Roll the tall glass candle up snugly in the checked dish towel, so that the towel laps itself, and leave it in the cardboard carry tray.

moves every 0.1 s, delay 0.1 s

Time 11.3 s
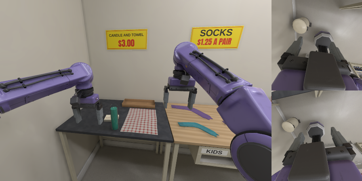C519 R547557353500600500599500489094e558542280 L449575351500600500599500489094e412535277 E506518

hold
E499511
E497536
E495568
E493593
E492598
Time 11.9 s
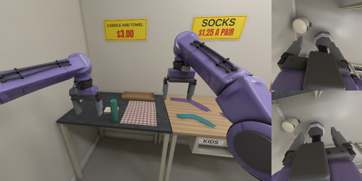C525 R546555353500600500600500490094e558540280 L448572351500600500600500490094e412533276 E506524

E493580
hold
hold
hold
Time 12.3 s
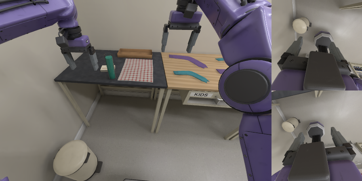C545 R542546356500600500600500493094e556532284 L444564350500600500600500493094e410525275 E504544

hold
hold
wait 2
R500498500e500499500 L500498500
R500494500e500494500 L500493500e500494500
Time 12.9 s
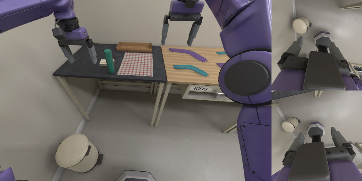C547 R542546357500600500600500494094e556531284 L443564351500600500600500493094e410524275 E504546

R500486500e500486500 L500486500e500486500
R500477500e499482502 L500477499e501478500
R500469500e497482506 L500470499e502473500
R500467500e497481507 L500467499e502471500
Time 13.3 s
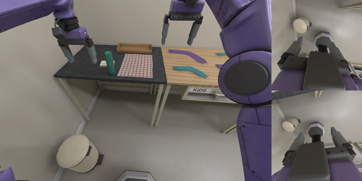C547 R542545356500600500600500494094e556532284 L443563350500600500600500493094e410525275 E504546

R500468500e498478504 L500468500e502471500
R500470500e499474501 L500470500e501471500
R500471500e500472500 L500472500e501472500
R500471500e500472500 L500471500e500472500
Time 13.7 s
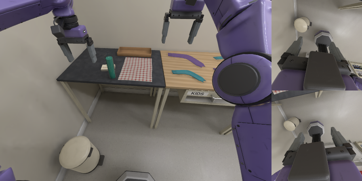C547 R542544356500600500600500494094e555535286 L443562350500600500600500493094e411525275 E504546

R500471500e500472500 L500471500e500472500
R500472501e500471499 L500472500e500472500
R500476501e502465494 L500477500e498473500
R500484500e504467492 L500484500e497479500
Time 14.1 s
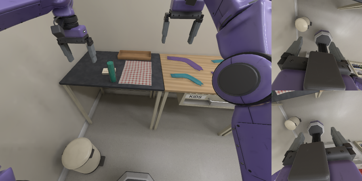C547 R542545356500600500600500494094e555533286 L443562350500600500600500493094e411524275 E504546

Re503479493
hold
hold
hold
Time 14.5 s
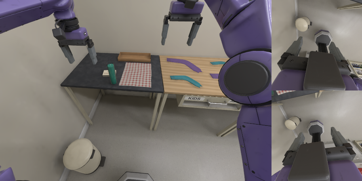C547 R542546357500600500600500494094e556531284 L443564351500600500600500493094e410524275 E504546

R500499500
hold
B502500502
B511500511
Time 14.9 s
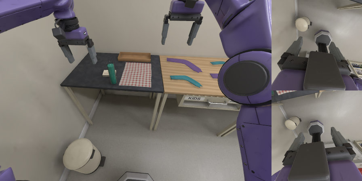C547 R542546357500600500600500494094e556531284 L443563351500600500600500493094e410524275 E504546

B526501525
B542501540
R497503507 L497504506 B553502550
B560503556
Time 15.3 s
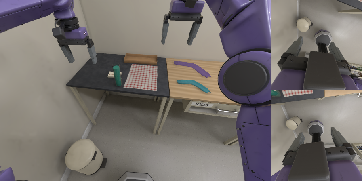C546 R542545357500600501600500494094e556531282 L443563351500600501600500493094e411524275 E504546

L498501502 B563503560
B560503556
B553503550
R500499498 B541502540
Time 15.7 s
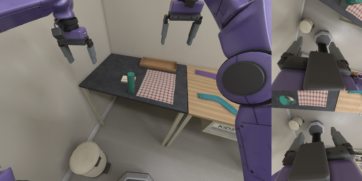C547 R542546356500600500600500494094e557532280 L443564350500600500600500493094e411524273 E504546

B527501524
R501498496 B511501509
R503497494 L503497495
hold
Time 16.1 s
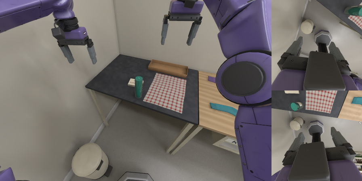C547 R542546356500600499600500494094e556532283 L443564350500600499600500493094e410524273 E504546

hold
hold
hold
hold
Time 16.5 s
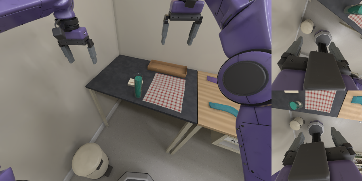C547 R542546357500600500600500494094e556531284 L443564350500600500600500493094e410524275 E504546

hold
B500500500
L501500499
L504504501500502498500
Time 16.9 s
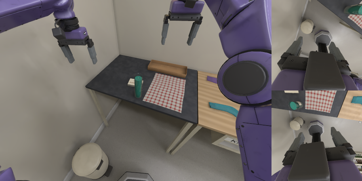C547 R542546357500600500600500494094e555532285 L443563351500600500600500493094e410524275 E504546

L510509501499505495500
L519515501499508490500e496505504
L528519500499512486500e495506504
L536524500500515482500e493508505
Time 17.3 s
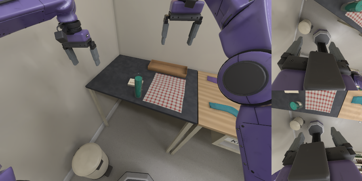C547 R542546357500600500600500494094e556531284 L448567351507600499599493487094e409525276 E504546

L543527500501517478500e491511507
L549529500503519475500e489514508
L554528500506520471500e487516508
L557526499509519469500e485518508
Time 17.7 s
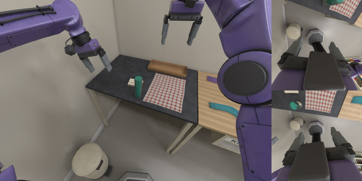C547 R542546357500600500600500494094e556531284 L462576351532595496589469467094e407528278 E504546

L559523499512518467500e484520508
L558519501516515466500e483522508
L554516503519512467500e483523507
L548513506522507469500e482524506
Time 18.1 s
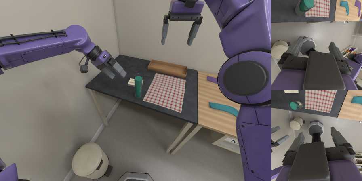C547 R542546357500600500600500494094e556531284 L485585351568573500560445442094e401537282 E504546

L541511508525502471500e482525504
L532510511527497475500e482526503
L523511513527493480500e482526502
L514513514527489486500e483526501
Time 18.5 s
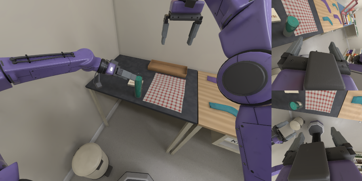C547 R542546357500600500600500494094e556532285 L496588354585550515544448427094e397543283 E504546

L505516514525486492500e483525500
L497520512523483497500e484524498
L490523510520482502500
L485527507517483506500e486522496
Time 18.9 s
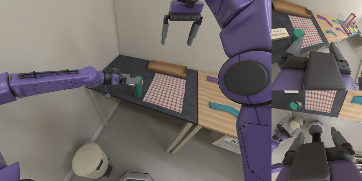C547 R542546357500600500600500493094e556531284 L498594358585534541552466422094e391551283 E504546

L482527504514484510500e488519496
L480527501511485512500e490517496
L480526498508487513500e492514496
L481524496506489513500e493512496
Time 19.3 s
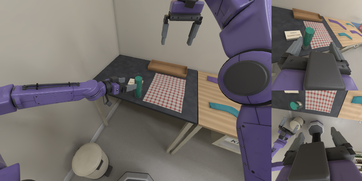C547 R542546357500600500600500494094e556531284 L492603360571534562569485429094e387558282 E504546

L484521495504492511500e495509497
L487517495502494510500e497506498
L491512496501496507500e497504498
L494507497
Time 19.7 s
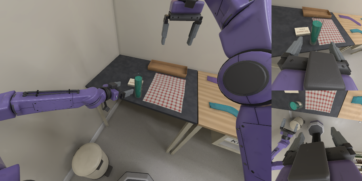C547 R542546357500600500600500494094e556531284 L487610358560539570577498436094e385562280 E504546

L498503499500499502500
hold
hold
hold
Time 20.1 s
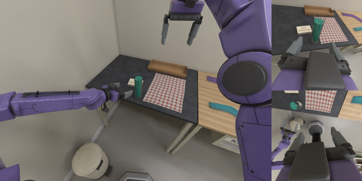C547 R542546357500600500600500494094e556532285 L486612358558541571578500437094e384562280 E504546

L501501501
L503503503
L507506508
L511510512
L515514517
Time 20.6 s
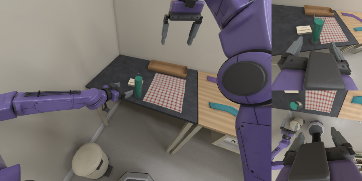C547 R542546357500600500600500494094e556532285 L487613360558541571578500437094e387562283 E504546

L518517520
L519518522
L520519523
L520519523
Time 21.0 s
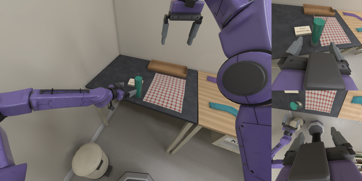C547 R542546357500600500600500494094e556532285 L492618365558541571577500437094e392565289 E504546

L520519523
L520518523
L520518523
L519519523
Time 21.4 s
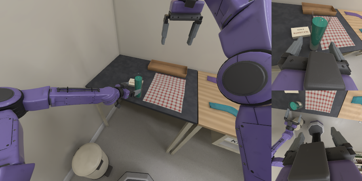C547 R542546357500600500600500494094e556532285 L499624374558541571577500437094e400569297 E504546

L519518522e523520515
L517516520e521519512
L514514517e519516510
L510510512e515510507
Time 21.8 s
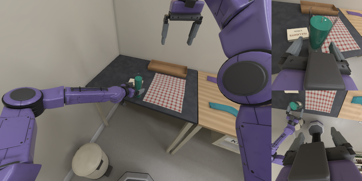C547 R542546357500600500600500494094e556531284 L506631381558541571577500437094e408575302 E504546

L507506508e510507504
L503503504e505504502
Le502502501
L500500501
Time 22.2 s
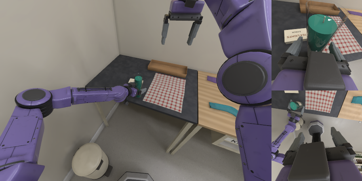C547 R542546357500600500600500494094e555532285 L509634385558541571577500437094e412578304 E504546

L500500500500499500460
L500500500500499500460
L500500500500500500460
L500500500500500500460
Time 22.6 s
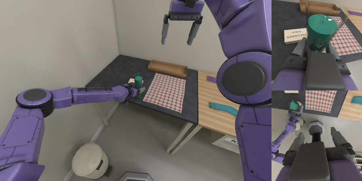C547 R542546357500600500600500494094e556532285 L509634385557541571578500437058e413578304 E504546

L500500500500500500490
L500500500500500500490
L500500500501500500490
hold
hold
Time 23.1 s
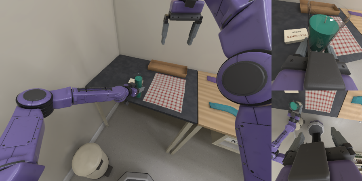C547 R542546357500600500600500494094e556532285 L509634385558541571578500437059e412578304 E504546

hold
L500500500500500500500
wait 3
L500496500
L500490500
L500479500
L500467500
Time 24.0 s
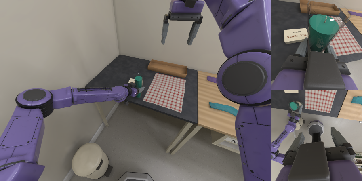C547 R542546356500600500600500494094e555532284 L509633385557541571578500437059e412577304 E504546

L500460498
L500459498
L501467499
L501477500
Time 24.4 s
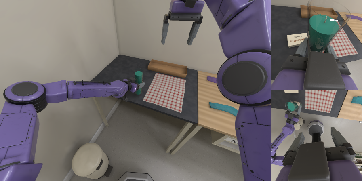C547 R542546356500600500600500494094e555532285 L508622385557541571578500437059e412567303 E504546

L500488500
hold
hold
hold
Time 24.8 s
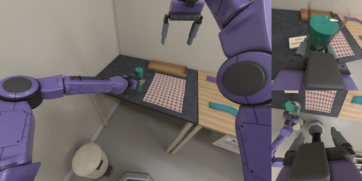C547 R542546356500600500600500494094e556532284 L509616385557541571578500437059e413562302 E504546

hold
hold
L500498499
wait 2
B503500498
B511500493
B523500485
B536499476
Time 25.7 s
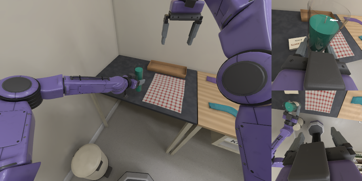C546 R542545357500600500600500494094e555532285 L509615385558540571578500437059e412562302 E504546

L502502503 B547499469
R503503504 L503501503 B556498464
B563498460
B568497456
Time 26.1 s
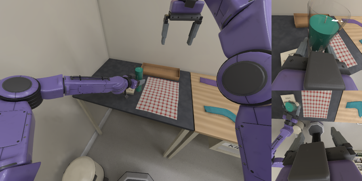C547 R542546357500600500600500494094e554532282 L509616385558541571578500437059e411562297 E504546

B570497456
B570497456
R501500499 B567497458
B562497461
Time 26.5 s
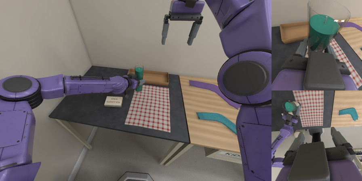C547 R542546356500600500600500494094e556531283 L509616385558541571578500437059e413562301 E504546

B555498464
B546498471
B535499479
R499498497 L499497497 B522499487
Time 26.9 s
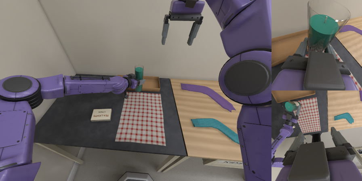C547 R542546356500600500600500494094e555531282 L509616385557541571578500437059e412562298 E504546

R498497496 L498496496 B510500496
hold
hold
hold
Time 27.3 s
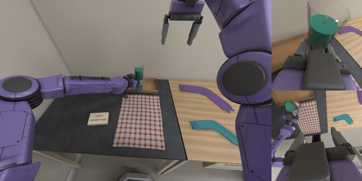C547 R542546357500600500600500494094e556532284 L509616385557541571578500437059e413562302 E504546

hold
L500500501
hold
hold
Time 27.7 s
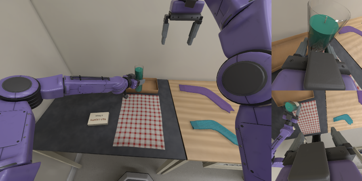C547 R542546356500600500600500494094e555532284 L509616385557541571578500437059e412562302 E504546

hold
hold
hold
R500503500500498500500 L500499498499499499500
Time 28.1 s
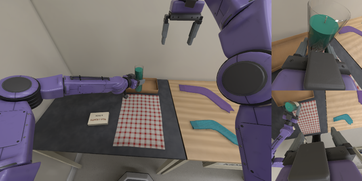C547 R542546357500600500600500494094e556532285 L509616385557541571578500437059e413562302 E504546

R500508500500496500494 L499500497497497499500
R500517502500491500500 L499501494494494497500
R501526504500486500490 L499503492491491496500
R502536506500481500500 L500506489488488495500
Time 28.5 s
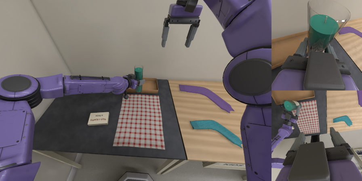C547 R542549357500600499600500500082e557529283 L509617384555543571580495441059e413561302 E504546

R503542507501479500494 L500506488486486494500
R502545508501477500500 L500506486485485493500
R502546508501476500495 L499506486484484493500
R502546508500476500500 L499507486484484493500
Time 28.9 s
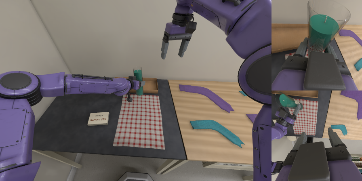C547 R543566360500600500596500529071e559526279 L508620379546552572589478460059e416557302 E504546

R502546508500476500494 L499507486484484493500
R502546508500476500500 L499508486484485493500
R501546507500476500494 L500506485484485493500e505498501
R501546507500476500500 L500506485484485493500e504501502
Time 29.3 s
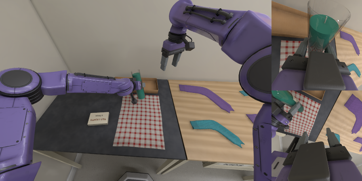C547 R543580363500600499586500552059e561527281 L508622375538562569592466480059e418556302 E504546

R501545507501477500494 L500506485484485493500
R502546508501477500500 L499507485484485493500
R502546508501476500494 L499507485484484493500
R502546508500476500500 L500507485484484493500
